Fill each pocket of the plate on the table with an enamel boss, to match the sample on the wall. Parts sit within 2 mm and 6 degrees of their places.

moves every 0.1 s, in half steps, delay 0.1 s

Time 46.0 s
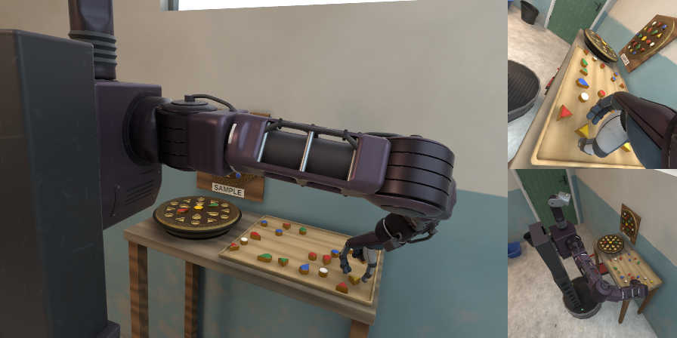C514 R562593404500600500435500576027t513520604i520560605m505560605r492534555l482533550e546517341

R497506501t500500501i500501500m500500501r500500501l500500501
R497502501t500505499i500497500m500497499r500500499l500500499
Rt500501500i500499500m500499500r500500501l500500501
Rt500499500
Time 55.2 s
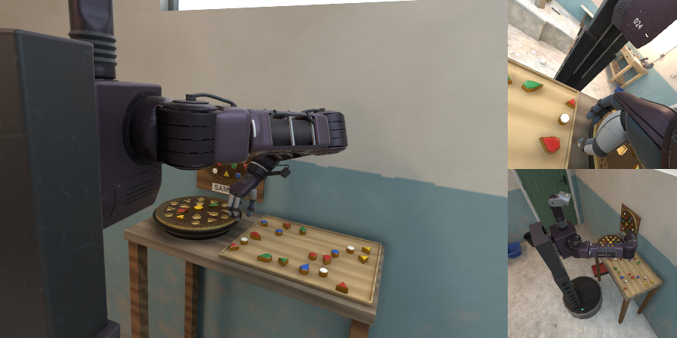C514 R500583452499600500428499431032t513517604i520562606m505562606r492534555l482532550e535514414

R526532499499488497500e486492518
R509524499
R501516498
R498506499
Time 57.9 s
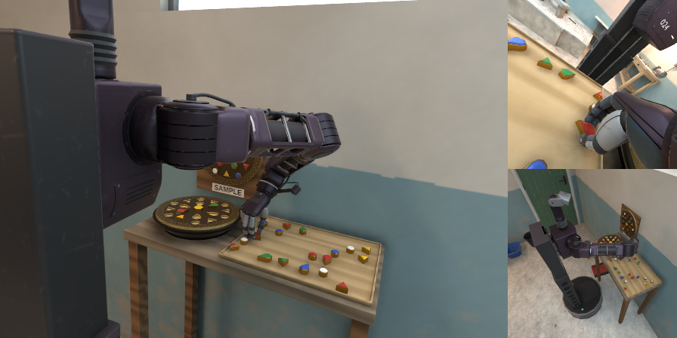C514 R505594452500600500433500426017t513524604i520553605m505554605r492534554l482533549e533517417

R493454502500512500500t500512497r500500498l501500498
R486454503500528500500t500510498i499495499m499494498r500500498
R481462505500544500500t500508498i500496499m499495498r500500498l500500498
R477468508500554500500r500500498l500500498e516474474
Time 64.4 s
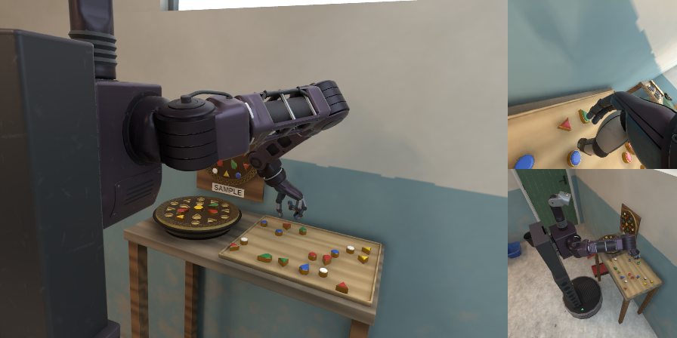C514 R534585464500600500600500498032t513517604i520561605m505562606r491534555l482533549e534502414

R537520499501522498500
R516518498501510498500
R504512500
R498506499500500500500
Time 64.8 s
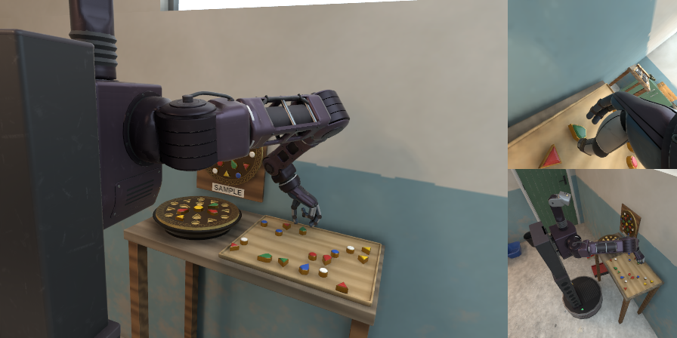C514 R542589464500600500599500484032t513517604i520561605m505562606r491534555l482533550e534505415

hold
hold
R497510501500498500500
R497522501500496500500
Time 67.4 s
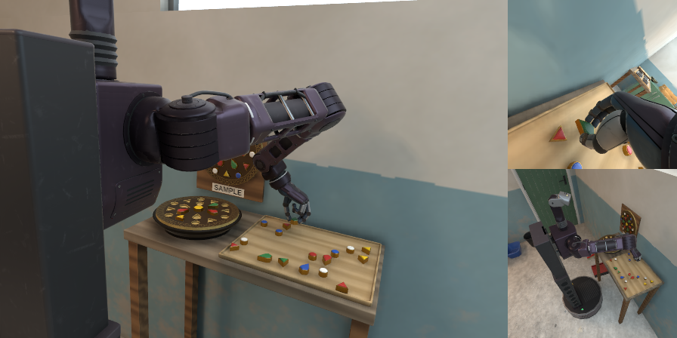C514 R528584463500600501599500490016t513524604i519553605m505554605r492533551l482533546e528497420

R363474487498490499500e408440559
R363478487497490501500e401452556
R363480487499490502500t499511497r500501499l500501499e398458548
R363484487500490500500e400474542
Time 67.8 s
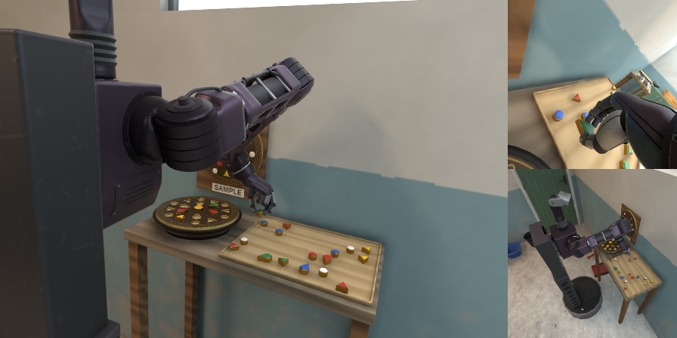C514 R504580461501600500600499496016t513524604i519553605m505554605r492533549l482533544e514488429

R361488487500490500500e399488538
R370494488499490502500e412504532
R384500489499492502500r500501499l500501499e432520527
R409506492499494502500
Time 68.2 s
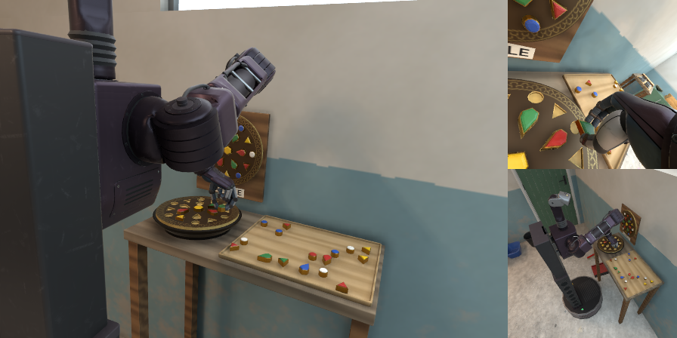C514 R477577459501600501600499504016t513524604i519553605m505554605r492534549l482534544e493485437

R436512492499494502500e446508513
R463516496500496500500e444492506
R484516498r500501499e454488502
R496510499e470492499
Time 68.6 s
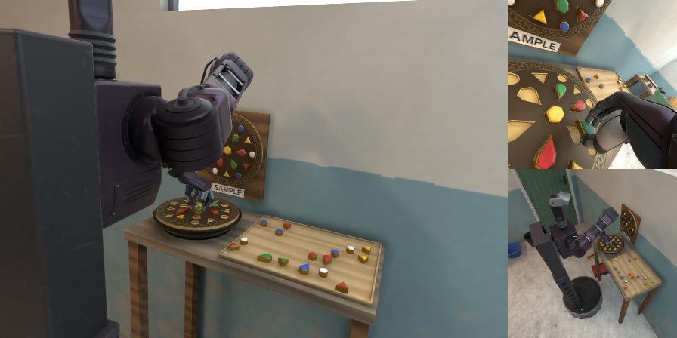C514 R462580458500600500600499508016t513524604i519553605m505554605r492535548l482535543e479487441

R500506500e487494499
hold
hold
hold
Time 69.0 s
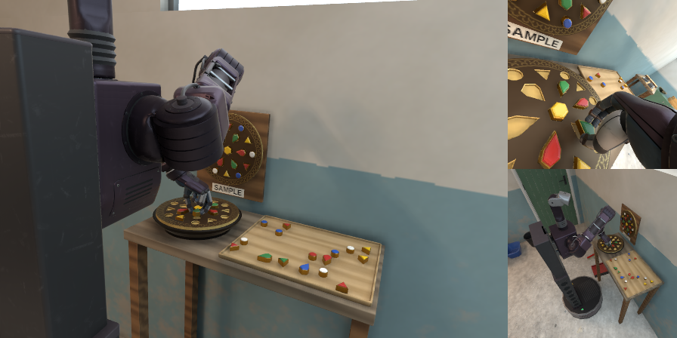C514 R462582458500600500600500508016t513524604i519553605m505554605r492536547l482535543e477486441

R500502500500496500500
R500506500500492500500e512512502
R500508500500492500500e516518504
R498510499e513520505
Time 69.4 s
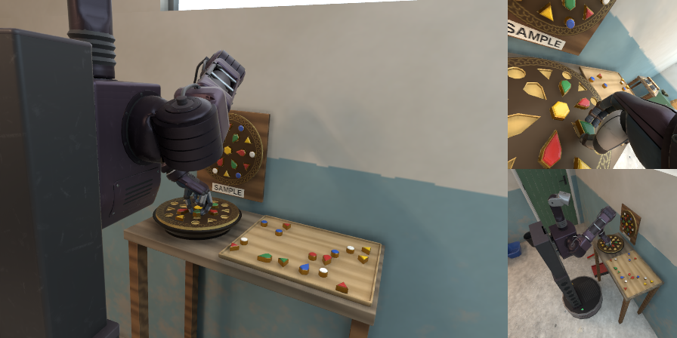C514 R463583458500600500599500512016t513524604i519553605m505554605r492536547l482535543e479488441

R498510499500500500500e505512504
R498508499e495504502
hold
hold
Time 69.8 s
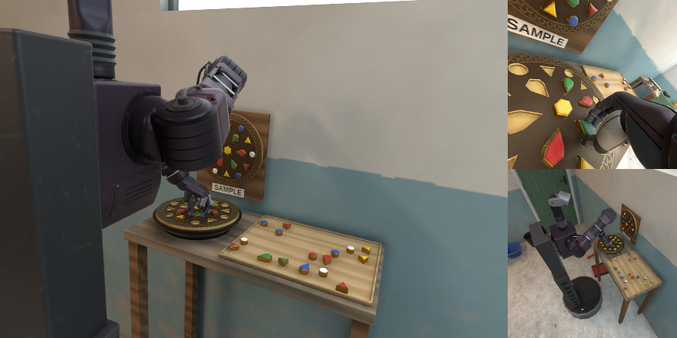C514 R462584458500600500599500512016t512524604i519553605m505554605r492536547l482535543e479490442

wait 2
Rt500509498i500496499m500495499
Rt500503500i500499500m500498500
Rt500499500i500501500m500501500
Rt500497500i500503500m500503500
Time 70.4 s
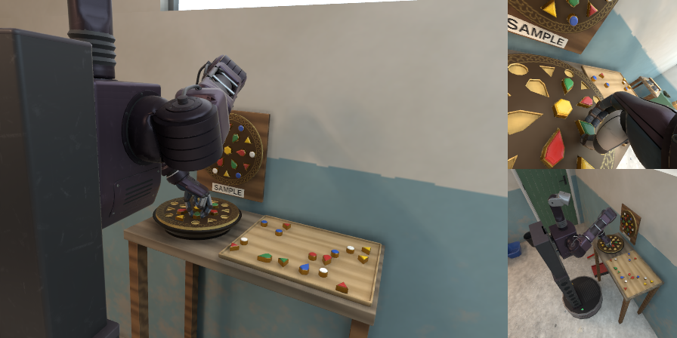C514 R463584458500600500599500512018t512523605i519553605m505554606r492536547l482535543e479490441

Rt500495500i500505500m500505500
Rt500494500i500507500m500507500r500500503l500499503
Rt501494500r500499503
Rt501495500r500498506l501498505
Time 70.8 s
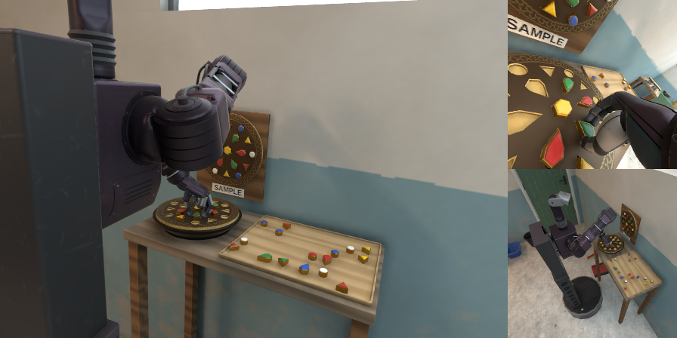C514 R463584458500600500599500512028t512519605i519559605m505560605r492536548l482534544e479490441

Rt501496500m501502500r500500504l500500503
Rm501502500r500500503l500500503
R500498500t500499500r500500502
R503484497t500501500e519496496
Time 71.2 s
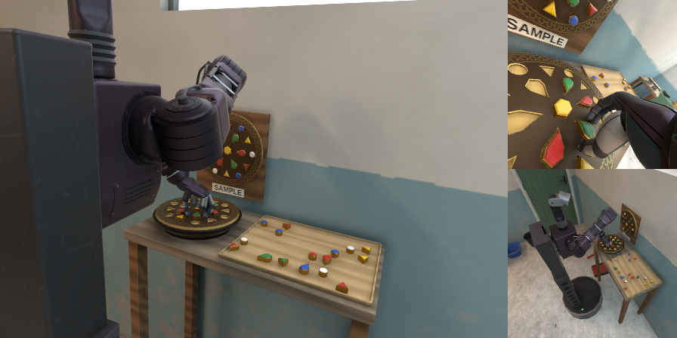C514 R463584458500600500599500512034t513515604i519561605m505562605r492535553l482534548e479490442

R513470494t500505499i500499500m500498499r500499502l501499501e543494493
R542472486t500510499i500497500m499495499r500500499l501499500e571498489
R573484479500498500500t500503500i500499500m500499500r500500501l501499501e570482480
R600496470t500498501i501501501l500500501e567466470
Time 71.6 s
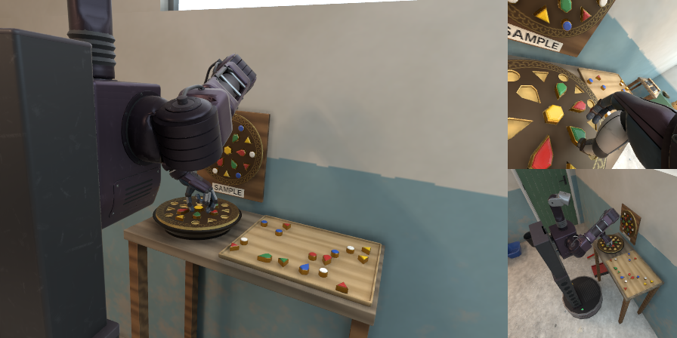C514 R468580457500600500599500512026t513521604i519559605m505560604r492534554l482533549e491488439

R613500464500498500500e572466464
R620502463500498500500i500502500e592482456
R622504462t500499500e605496446
R622506464501498498500e624518430
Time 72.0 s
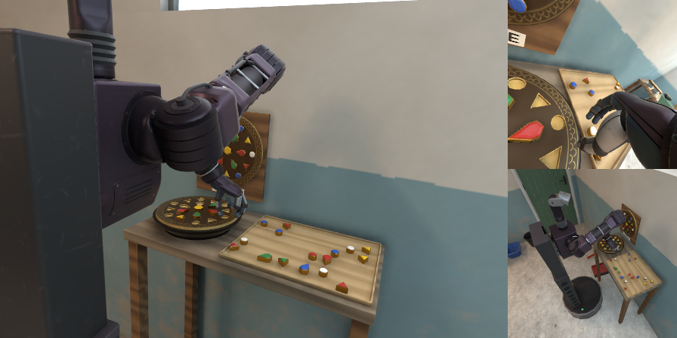C514 R489580450499600500599501513031t513517605i520561606m506562605r492534555l482533550e504483433

R620508463e638540410
R620510461499498497500e638554389
R620512463e623556372
R620514463501498498500e601554363
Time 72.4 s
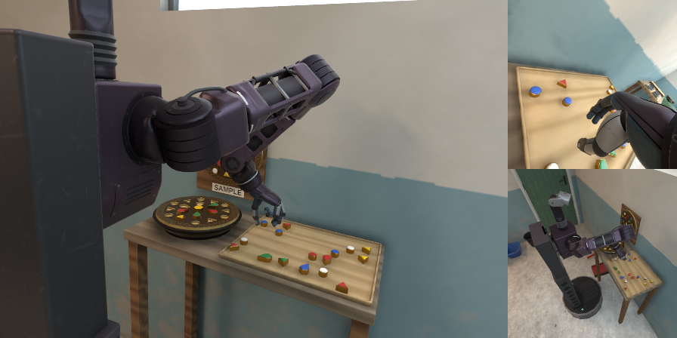C514 R515581443500600500599500515032t513517605i520562605m506562605r492534555l482533550e531490414

R622514464501498498500e578550361
R620516463501498498500e557546365
R617518464500498500500e539554372
R605518468e523556391
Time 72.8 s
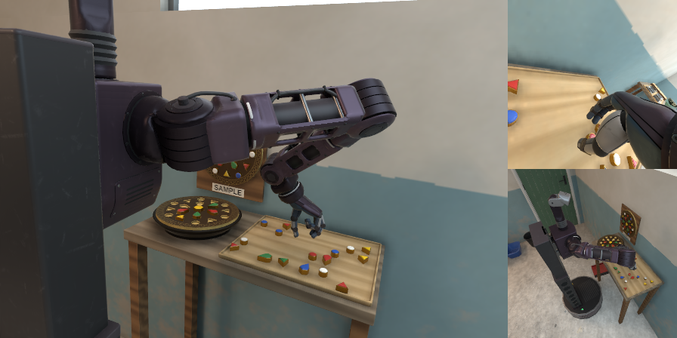C514 R540585435500600500599500517032t513517605i520562605m506562605r492534555l482533550e548501386

R590520473501498498500e513554413
R565520482e505538442
R543520489e503526471
R519520496e503516493
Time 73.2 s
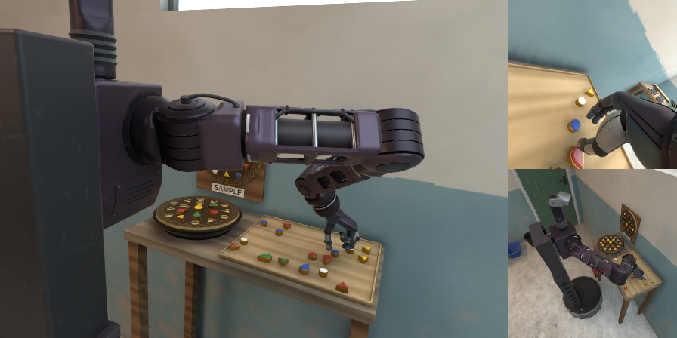C514 R559589429500600500598501518032t513517605i520562605m506562605r492534555l482533550e551511368

R504522500e501512503
R497520501
R497514501
hold
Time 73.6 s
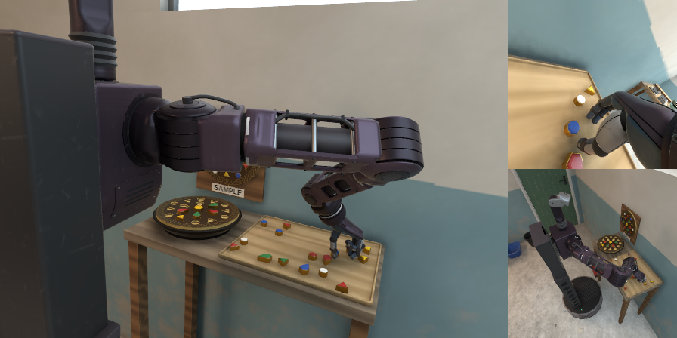C514 R562594428500600500598500518032t513517605i520562605m506562605r492534555l482533550e551514368

hold
R492498499
R489498496
R486500492
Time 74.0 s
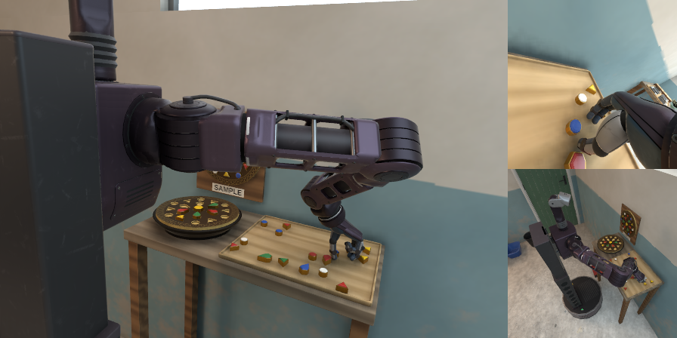C514 R562594428500600500598500518032t513517605i520562605m506562605r492534555l482533550e551514368

R486500492
R484500492
R486498492
R486498492
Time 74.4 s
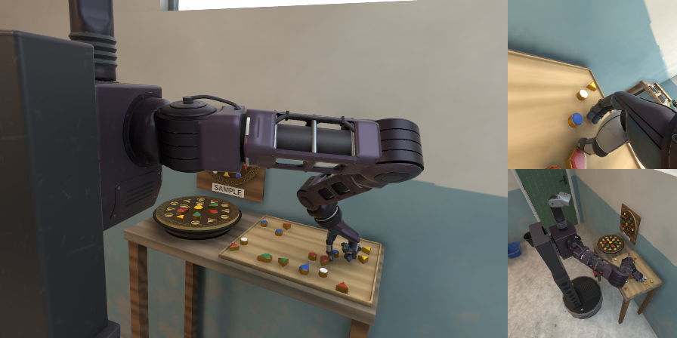C514 R559594427500600500598500518032t513517605i520562605m506562605r492534555l482533550e551514367

R485498494
R491496496e497508490
R497492501
R502484501
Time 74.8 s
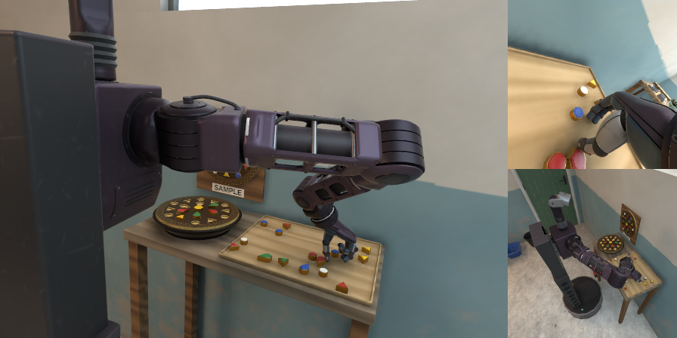C514 R557594426500600500598500518032t513517605i520562605m506562605r492534555l482533550e551515365

R500476500
R498476499
R497482501
R497490501
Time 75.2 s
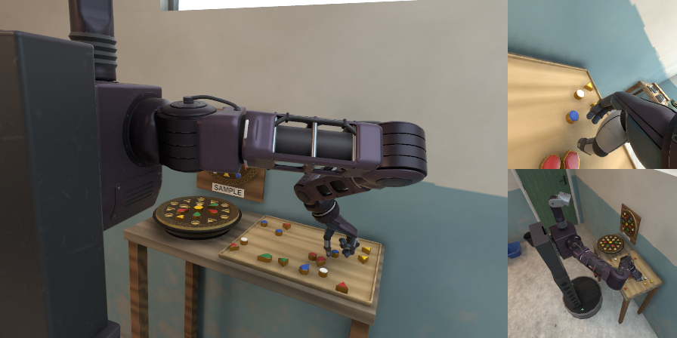C514 R557590426500600500598500518032t513517605i520562605m506562605r492534555l482533550e551514363

hold
hold
hold
R494492504500492500500t500504500i500499500m500499500
R490486509500482500500t500509498i500496499m500497499r500500499l500500499
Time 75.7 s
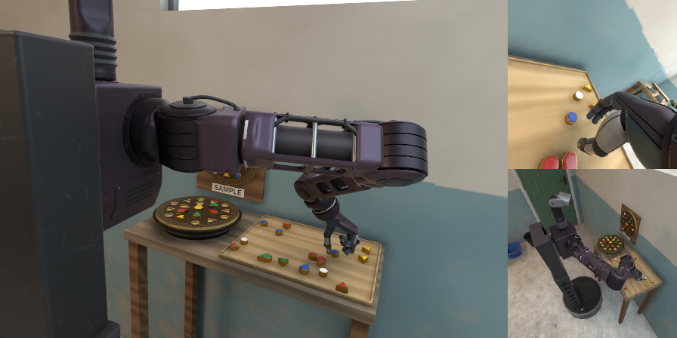C514 R557589426500600500598500518032t513517605i520562605m506562605r492534555l482533550e551514363

R484484513500470500500t500503500i500499500m500499500r499500500
R480488518500460500500t500498500i500499500m500499500l501500500
R477490521500452500500r500500501l500500501
R473492524500446500500
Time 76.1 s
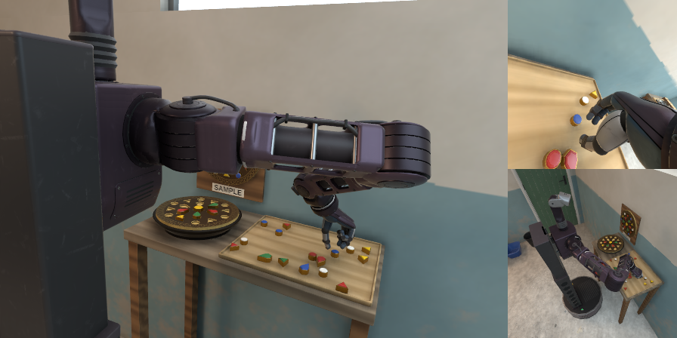C514 R554586429500600500591500541026t513521604i520560605m506560605r491534555l482533550e550514359

R470492527500442500500
R470494527500442500500
R473494526502444501500
R473494526502442501500
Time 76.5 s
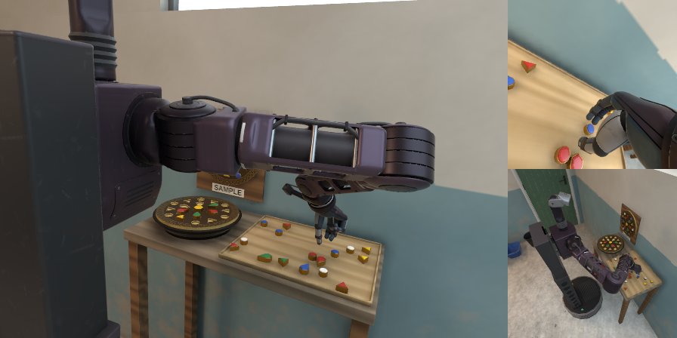C514 R548585434500600499567500574028t513519604i520559605m506560605r492534556l482533550e550515356

R473496526500442500500
R473496526500442500500
R470496527500442500500
R470498527502442501500
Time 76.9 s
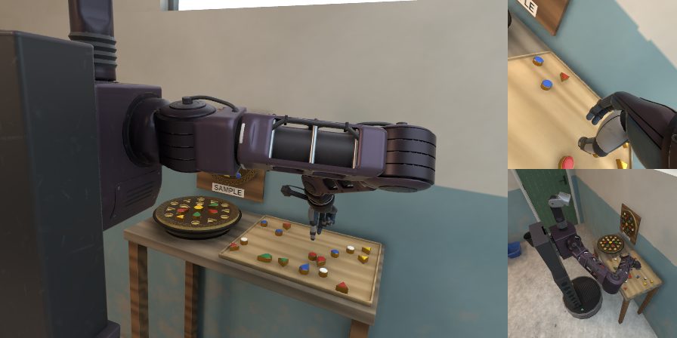C514 R543584440500600500531500595028t513519604i520559605m506560605r492534556l482533550e550514357

R472498528500442500500
R473498526500442500500
R470498527500442500500
R470500527500442500500
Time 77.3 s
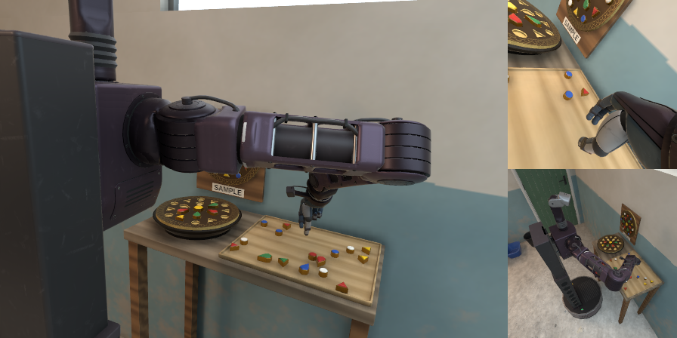C514 R538584445500600500495500600028t513519604i520559605m506560605r492534556l482533550e550513362

R470502527500440500500
R471502525502440501500
R471502525502440501500
R471502525500442500500
